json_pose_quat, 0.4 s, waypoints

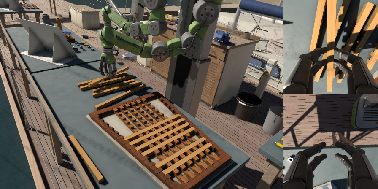R 215 -608 85, 0 0 -100, 0 100 0, 23, tips 18 -19 146, 18 19 146, -18 19 146, -18 -19 146. L 468 -128 62, 0 0 -100, -31 95 0, 11, tips 18 13 146, 18 -14 146, -18 -14 146, -18 13 146. Base. Camera 992 885 633, -53 -67 -52, -81 58 7
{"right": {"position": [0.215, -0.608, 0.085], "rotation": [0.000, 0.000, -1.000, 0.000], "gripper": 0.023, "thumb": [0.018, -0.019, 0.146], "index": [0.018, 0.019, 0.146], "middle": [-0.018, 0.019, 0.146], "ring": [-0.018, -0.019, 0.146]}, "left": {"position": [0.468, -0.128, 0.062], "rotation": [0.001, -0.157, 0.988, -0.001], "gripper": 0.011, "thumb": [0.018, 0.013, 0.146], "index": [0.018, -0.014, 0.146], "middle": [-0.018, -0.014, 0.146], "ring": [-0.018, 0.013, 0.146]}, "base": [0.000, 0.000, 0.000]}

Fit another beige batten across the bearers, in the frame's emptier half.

{"right": {"thumb": [0.018, -0.019, 0.147], "index": [0.018, 0.019, 0.147], "middle": [-0.018, 0.019, 0.147], "ring": [-0.018, -0.019, 0.147]}, "left": {"position": [0.489, 0.023, 0.076], "rotation": [0.001, -0.102, 0.995, 0.024], "gripper": 0.000, "thumb": [0.018, -0.012, 0.132], "index": [0.018, 0.024, 0.122], "middle": [-0.018, 0.023, 0.122], "ring": [-0.018, -0.024, 0.123]}}
